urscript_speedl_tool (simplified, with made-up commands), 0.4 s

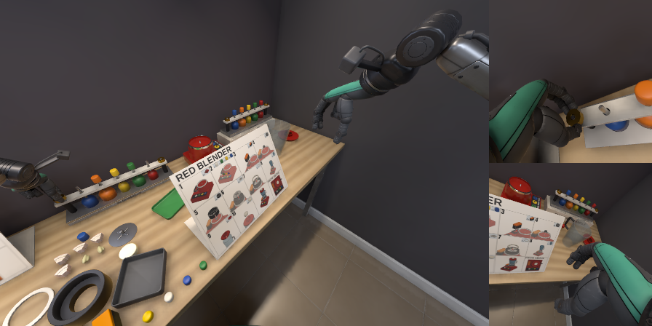R 218 205 387, -1 100 -1, -26 1 97, 63, tips 15 7 125, 24 85 125, 6 85 125, -10 40 66, -22 39 59. L -664 460 374, 0 100 1, 84 0 -55, 23, tips 16 -27 124, 24 -66 125, 6 -64 125, -10 -41 57, -22 -41 51. Base. Head 0 36. Camera 571, 0 63 78, 100 0 0

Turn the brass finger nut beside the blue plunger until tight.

right: speedl(in_tool([0.000, 0.000, 0.000, 0.00, 0.00, 0.00]), a=5)
right: rq_move(88)
right: set_thumb([0.000, 0.000, 0.000])
right: set_index([0.000, 0.000, 0.000])
right: set_middle([0.000, 0.000, 0.000])
right: set_ring([0.000, 0.000, 0.000])
right: set_little([0.000, 0.000, 0.000])
left: speedl(in_tool([0.002, 0.002, 0.000, -0.01, 0.00, 0.96]), a=5)
left: rq_move(235)
left: set_thumb([0.000, 0.000, 0.000])
left: set_index([0.000, 0.000, 0.000])
left: set_middle([0.000, 0.000, 0.000])
left: set_ring([-0.002, -0.004, -0.004])
left: set_little([0.000, 0.000, 0.000])
set_base([0.000, 0.000, 0.000])
set_head([0.00, 0.00])
